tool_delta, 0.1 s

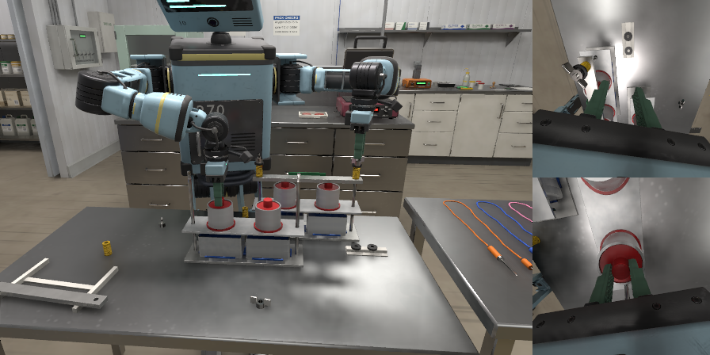R -134 405 903, 0 100 0, -1 0 -100, 24. L 262 280 946, 0 100 0, -36 0 -93, 38. Base. Camera 587, 0 35 94, 100 0 0

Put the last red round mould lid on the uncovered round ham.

R500500500500500500514 L500500500 B500500500
